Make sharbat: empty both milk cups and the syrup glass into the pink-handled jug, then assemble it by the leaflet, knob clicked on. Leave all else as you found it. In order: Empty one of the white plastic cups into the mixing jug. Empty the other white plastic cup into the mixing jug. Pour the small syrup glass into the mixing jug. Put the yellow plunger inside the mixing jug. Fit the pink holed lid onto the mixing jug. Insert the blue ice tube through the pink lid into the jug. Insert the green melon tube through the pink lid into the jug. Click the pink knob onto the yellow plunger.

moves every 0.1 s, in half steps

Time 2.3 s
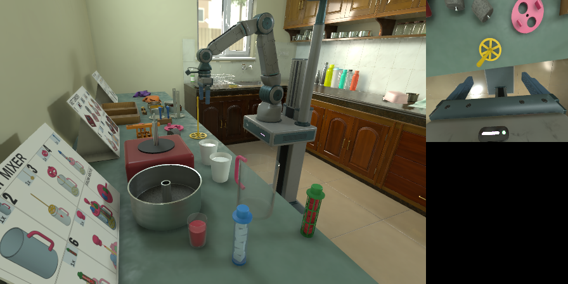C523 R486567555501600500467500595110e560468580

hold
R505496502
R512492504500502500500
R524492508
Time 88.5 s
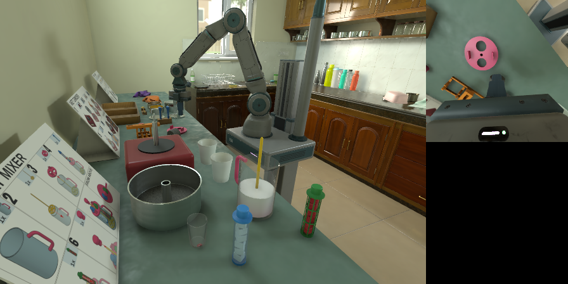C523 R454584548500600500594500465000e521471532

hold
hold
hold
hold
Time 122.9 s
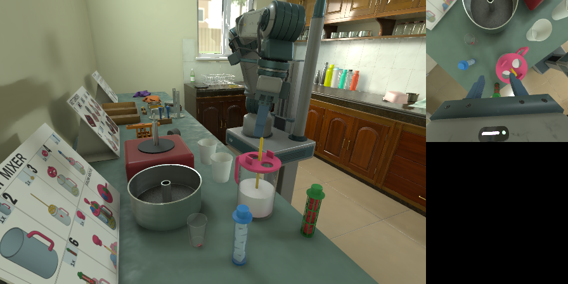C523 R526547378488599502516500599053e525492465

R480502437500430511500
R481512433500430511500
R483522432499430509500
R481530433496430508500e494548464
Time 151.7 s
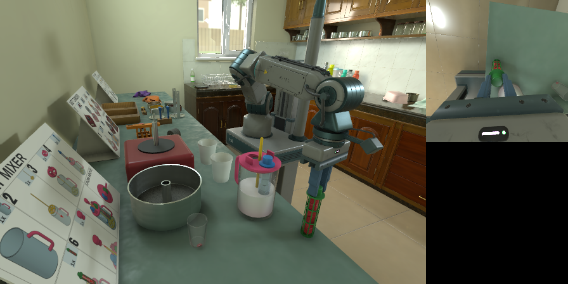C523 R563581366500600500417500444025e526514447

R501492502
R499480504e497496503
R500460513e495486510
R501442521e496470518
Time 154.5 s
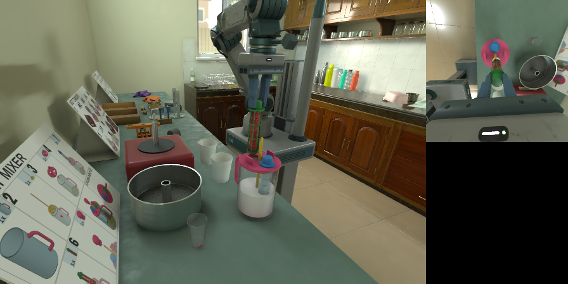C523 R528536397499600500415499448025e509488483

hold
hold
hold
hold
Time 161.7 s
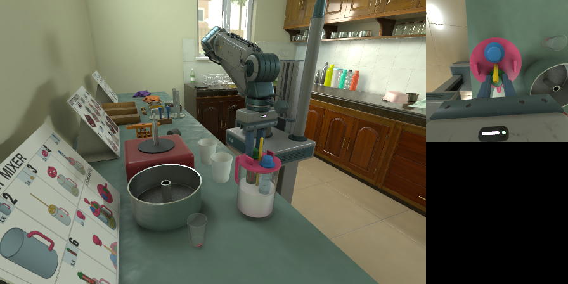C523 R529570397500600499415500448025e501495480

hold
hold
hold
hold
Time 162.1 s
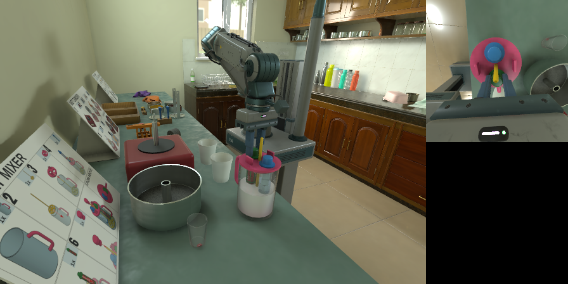C523 R529570397500600499415500448025e501495480

hold
hold
hold
hold
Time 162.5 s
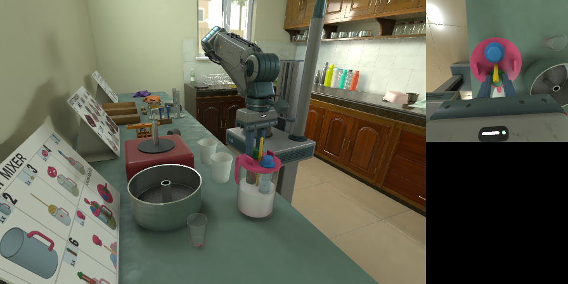C523 R529570397500600499415500448025e501495480

hold
hold
hold
hold
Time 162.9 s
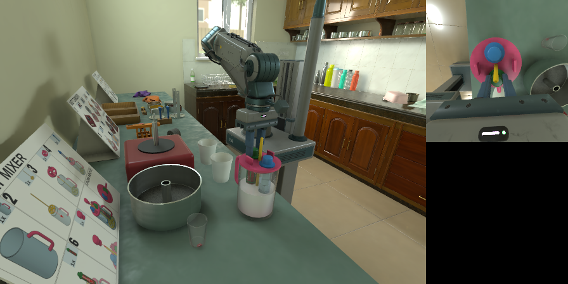C523 R529570397500600499415500448025e501495480

hold
hold
hold
hold
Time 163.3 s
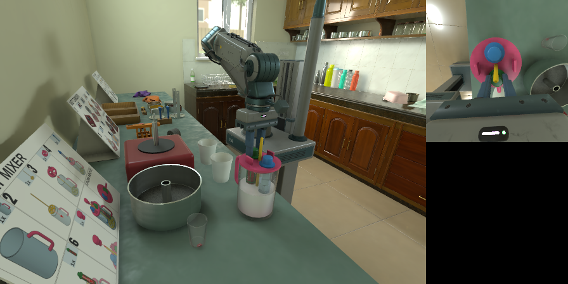C523 R529570397500600499415500448025e501495480

hold
hold
hold
hold
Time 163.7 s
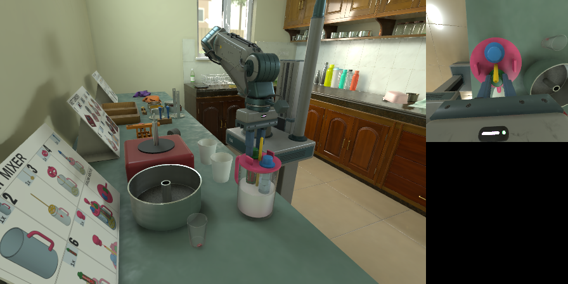C523 R529570397500600499415500448025e501495480

hold
hold
hold
hold
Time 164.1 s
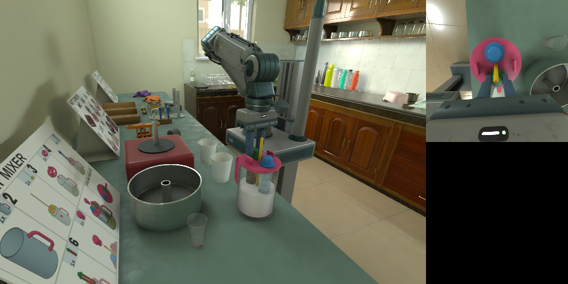C523 R529570397500600499415500448025e501495480

hold
hold
hold
hold
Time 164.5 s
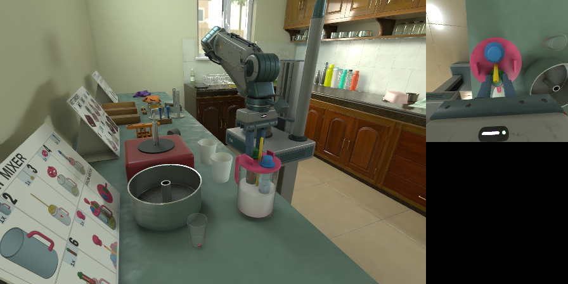C523 R529570397500600499415500448025e501495480

hold
hold
hold
hold
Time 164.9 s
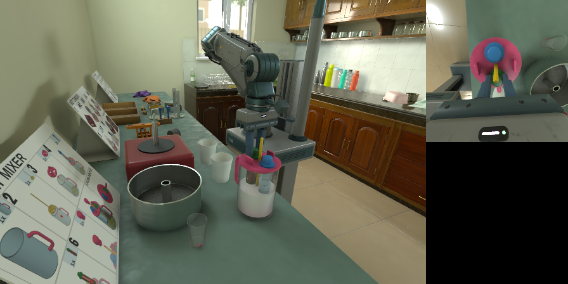C523 R529570397500600499415500448025e501495480

hold
hold
hold
hold
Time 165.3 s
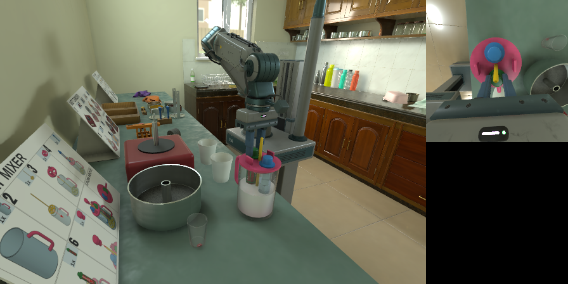C523 R529570397500600499415500448025e501495480

hold
hold
hold
hold
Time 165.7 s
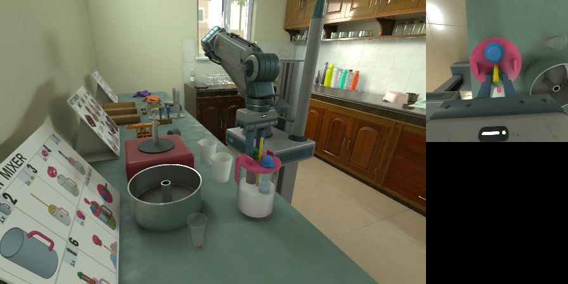C523 R529570397500600499415500448025e501495480

hold
hold
hold
hold
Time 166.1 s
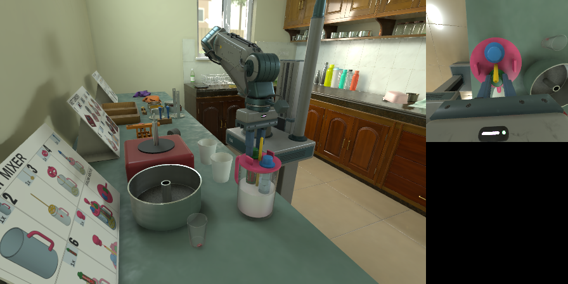C523 R529570397500600499415500448025e501495480

R500500500500500500528
hold
hold
hold
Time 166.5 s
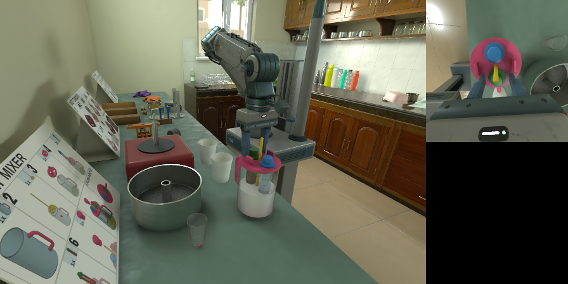C523 R529570397500600499415500448053e501495480

R499494503
R499482503
R492472513
R479464531500502500500
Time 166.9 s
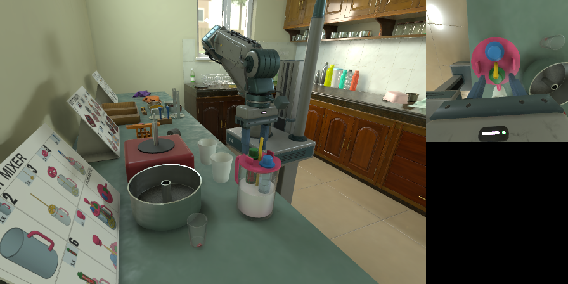C523 R528567398500600499415500448053e501494482

R460468554500504500500e485476560
R443480579500508500500e479474584
R430494597502508499500e480472600
R424504605502508499500e485474609
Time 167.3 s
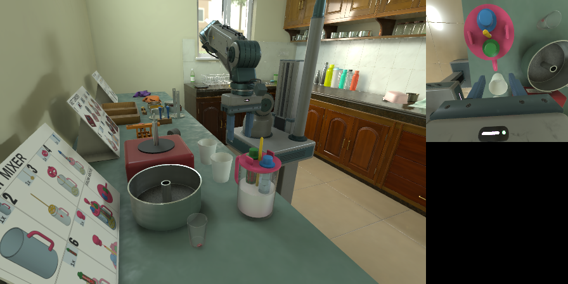C523 R517563413500600499412499452053e498488498

R423508606500510500512e488480610
R421510608500512500500e492486611
R421512608500510500500e495490608
R421512608502510499500e500496604
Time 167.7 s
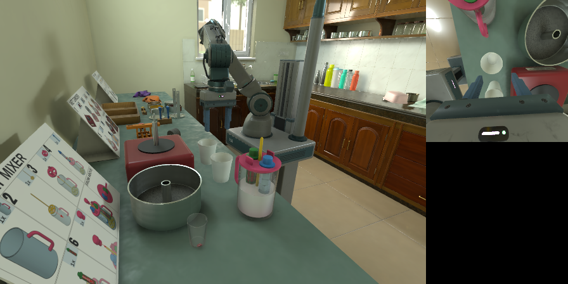C523 R501565435500600498409499458065e496485522

R421512608502512499500e503502601
R421512608502512499500e505508598
R421512608500512500500e508510595
R421512606500512500500e511514592
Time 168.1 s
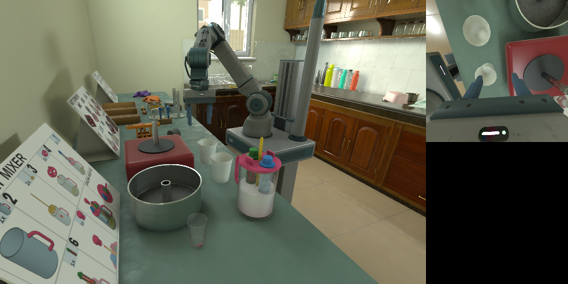C523 R484567457500600498406500466065e497486543

R421512606500514500500e513518586
R423512606500514500500e515520579
R421510606500516500500e518520574
R421508606500518500500e517522568
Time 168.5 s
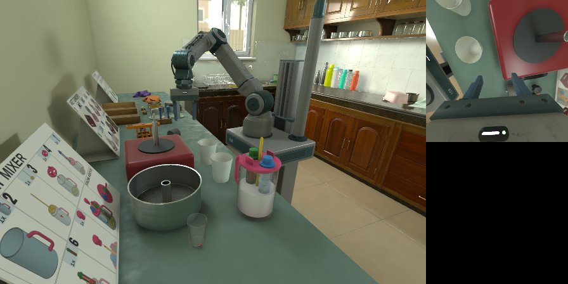C523 R469569477500600497403500474065e500490560

R419506607498520501500e517522562
R418506605498522501500e515524556
R417506603497524499500e510524547
R417508603497526499500e506526540
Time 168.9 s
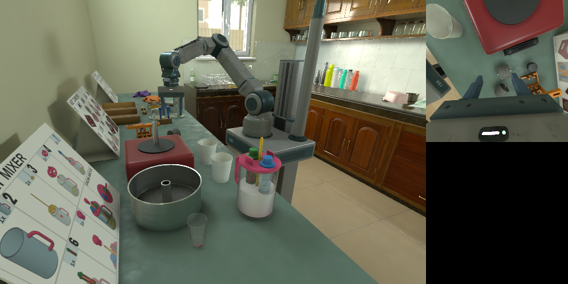C523 R450571501501600495400500491065e502496573

R415510602500526500500e499528534
R415516602501522502500e493530528
R416522599501518502500e485534524
R417526601503516501500e480538522
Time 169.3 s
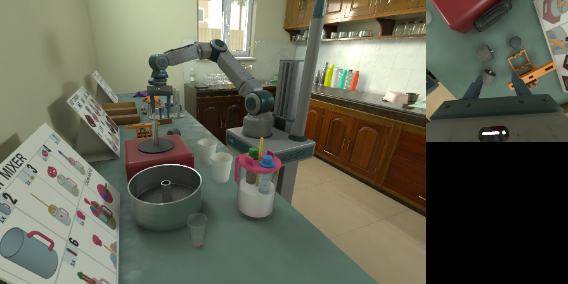C523 R432574522500600494400500508065e501502579

R417530601503512501500e472544516
R417532597503510501500e468548511
R417536597504508501500e464552506
R418538599504506501500e458554500
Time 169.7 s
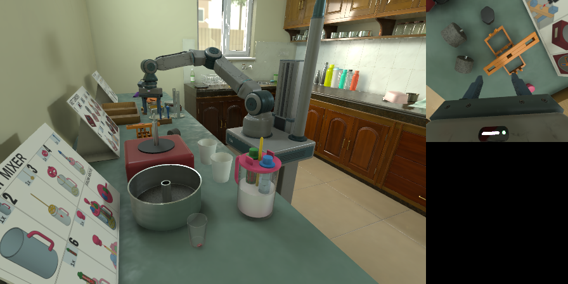C523 R417580540500600495401500515065e495512582

R418540599504504501500e454556495
R419540596504504501500e451560487
R424542590504502501500e448564480
R429544582504502501500e448566474
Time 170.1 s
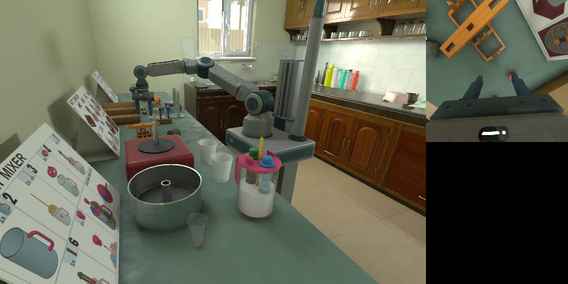C523 R400588561500600498402501518065e485525580

R444538564504502501500
R462528543
R478516521
R488508508
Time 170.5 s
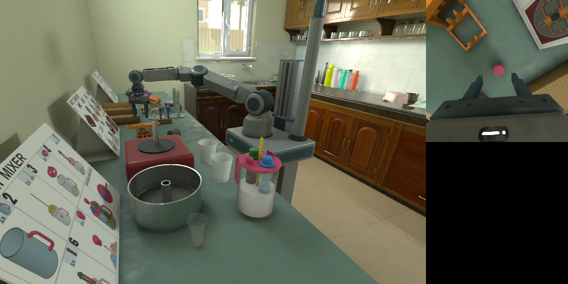C523 R389596574501600499402501519065e477534575

hold
hold
hold
hold
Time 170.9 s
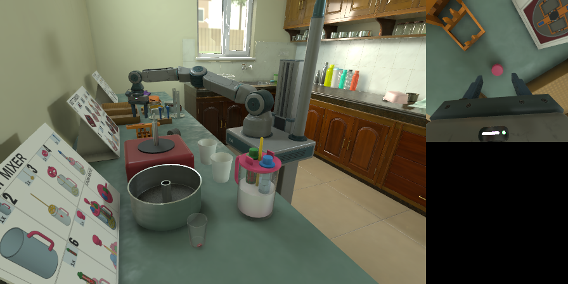C523 R389596574500600500402500519065e477535575

hold
hold
hold
hold
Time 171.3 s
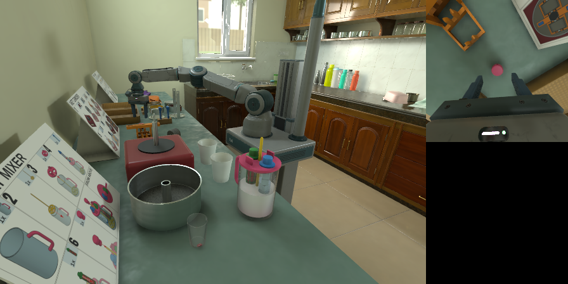C523 R389596574500600500402500519065e477535575

hold
hold
hold
hold
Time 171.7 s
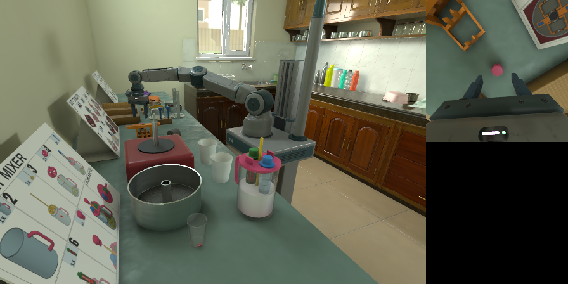C523 R389596574500600500402500519065e477535575

hold
hold
hold
hold
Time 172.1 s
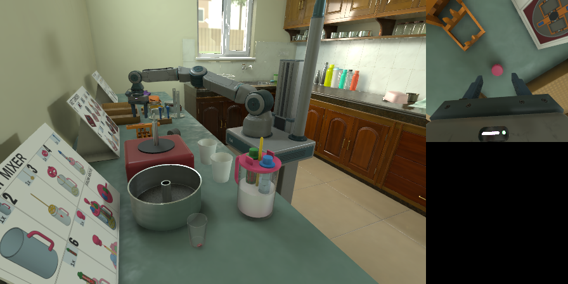C523 R389596574500600500402500519065e477535575

hold
hold
hold
hold
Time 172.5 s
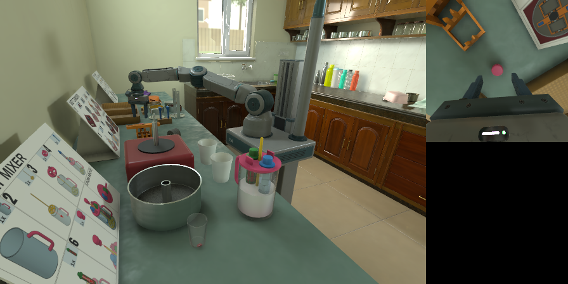C523 R389596574500600500402500519065e477535575

hold
hold
hold
hold
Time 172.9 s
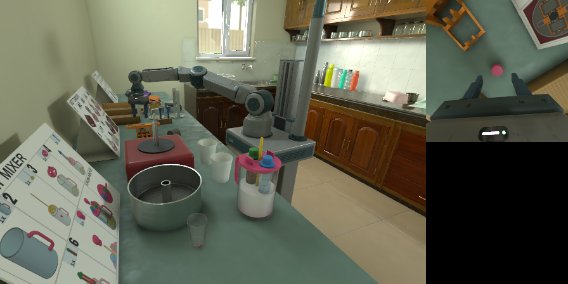C523 R389596574500600500402500519065e477535575

hold
hold
hold
hold
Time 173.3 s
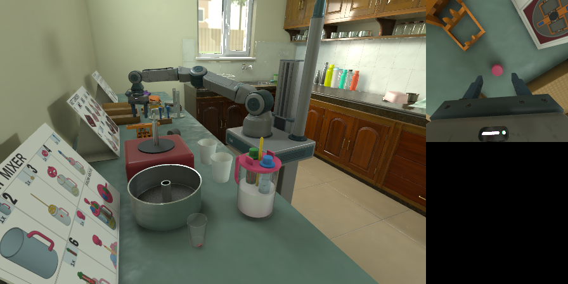C523 R389596574500600500402500519065e477535575

hold
hold
hold
hold
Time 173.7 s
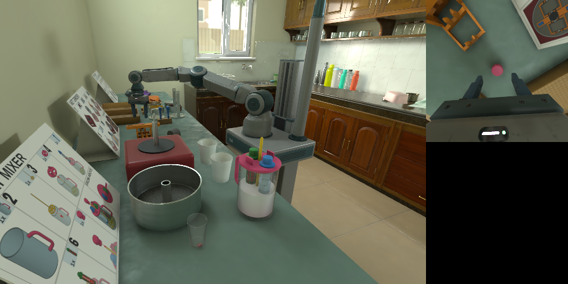C523 R389596574500600500402500519065e477535575

hold
hold
hold
hold
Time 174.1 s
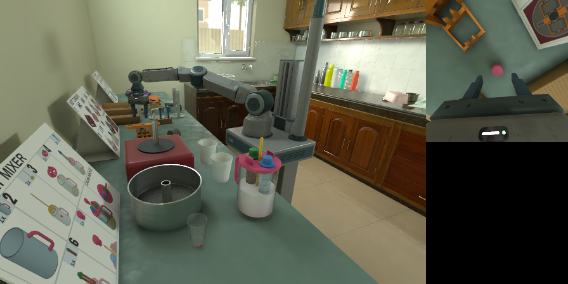C523 R389596574500600500402500519065e477535575

hold
hold
hold
hold
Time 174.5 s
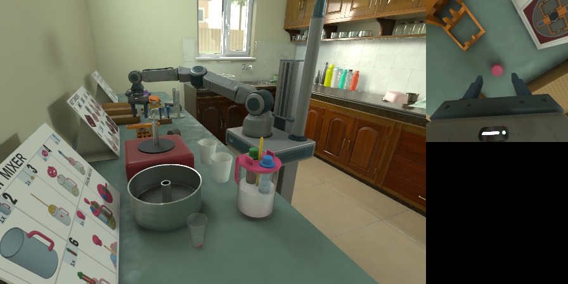C523 R389596574500600500402500519065e477535575

R499508498
R499520496
R497540497
R497552499
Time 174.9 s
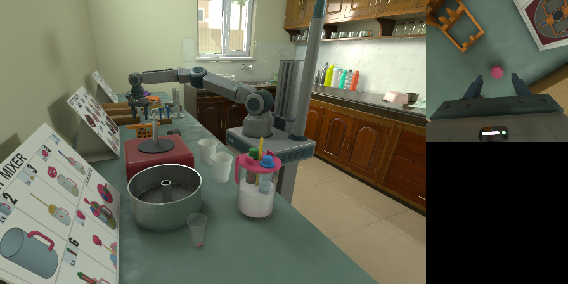C523 R388600574500600500402500519065e476537575

R499554498
R499548498
R500532500
R500518500
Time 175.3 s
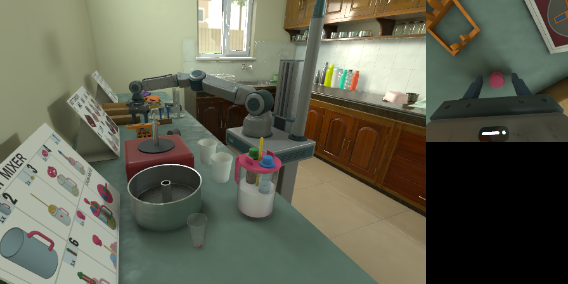C523 R388610573500600500402500519065e476541575

hold
hold
hold
R500500500500500500460
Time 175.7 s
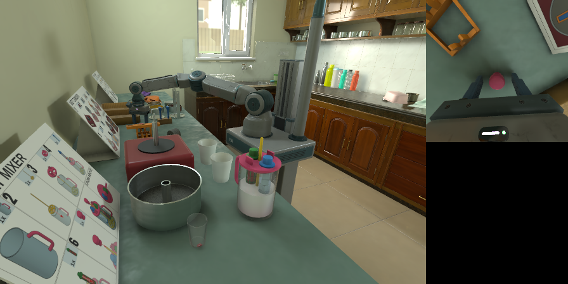C523 R388611573500600500402500519065e476541576

R500500500500500500460
R500502500500500500460
R500500500500500500490
R500500500500500500490
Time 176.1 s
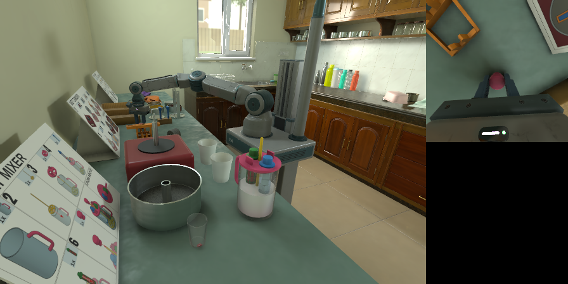C523 R388611573500600500402500519032e476541576

R500500500500500500490
hold
hold
hold
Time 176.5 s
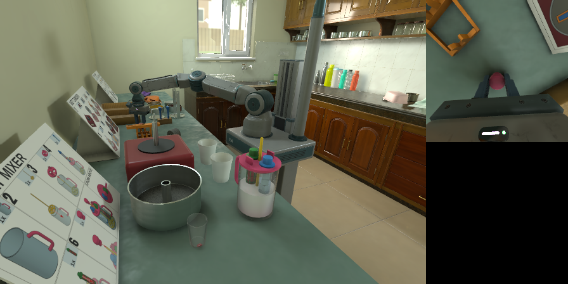C523 R388611573500600500402500519032e476541576

hold
hold
hold
hold
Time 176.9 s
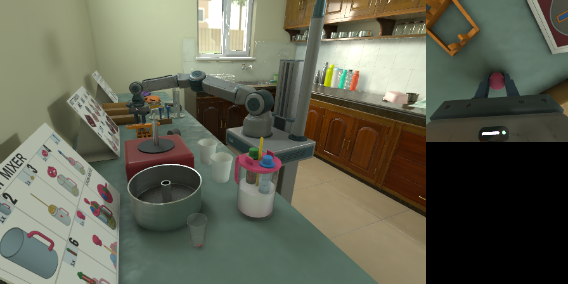C523 R388611573500600500402500519032e476541576

hold
hold
hold
hold
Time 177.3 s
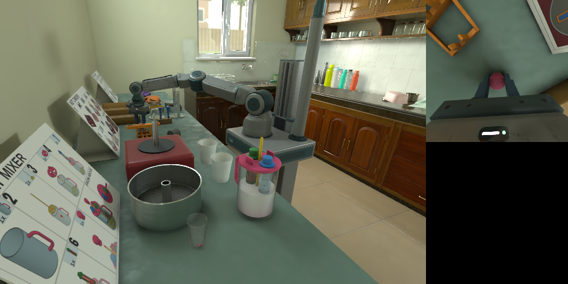C523 R388611573500600500402500519032e476541576

hold
hold
R501492497e503500503
R504480494e506494506
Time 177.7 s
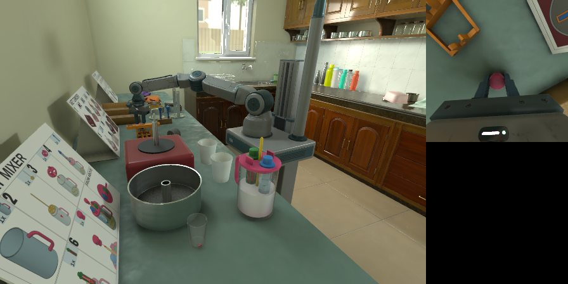C523 R388611573500600500402500519032e476541576

R514462485
R525446470
R540432450
R553426433500502500500
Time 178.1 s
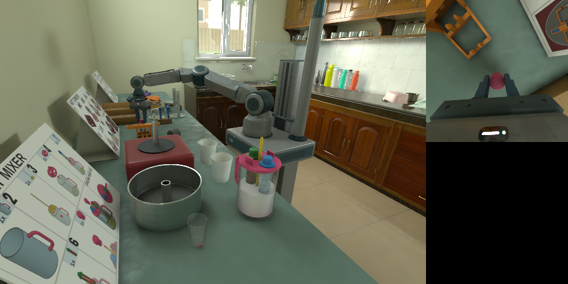C523 R393601567500600500402500519032e480532579

R565426418e545424514
R571430412e543430508
R573436407e542432500
R576442403e540432492
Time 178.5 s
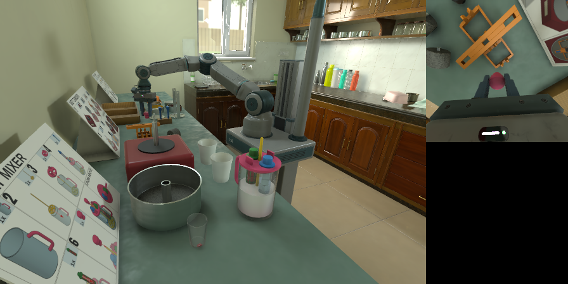C523 R407586550499600501402499520032e490517580

R579448400497502499500e537436489
R580452402e535440484
R580456402499502498500e531446479
R581462399e529448475
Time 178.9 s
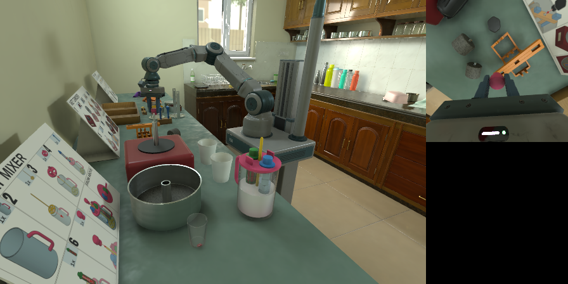C523 R424576530499600500402499521032e498504577

R584468396e525450470
R584472396e522454467
R584474396e519458464
R584478396497502499500e515460459
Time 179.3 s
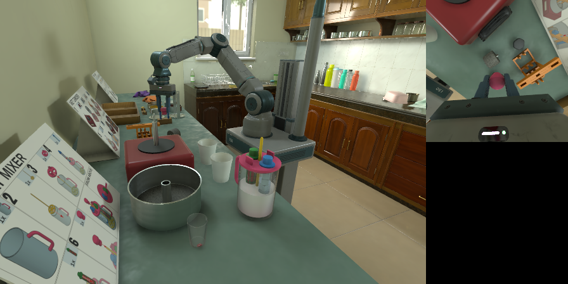C523 R440570512500600501402499522032e503493570

R584480394e514462455
R583480392e509466448
R583482392e506468445
R584482394e505470441
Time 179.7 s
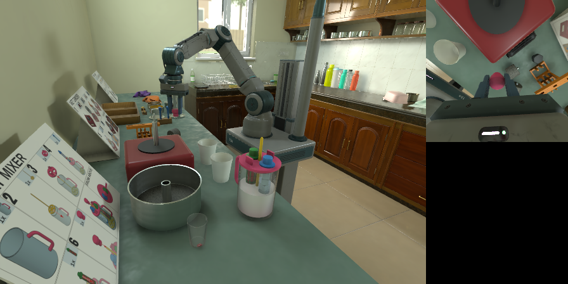C523 R460566487500600500403500523032e505486560

R582482395e503472435
R581480393e501474432
R581480393e502478427
R579480394e501480425
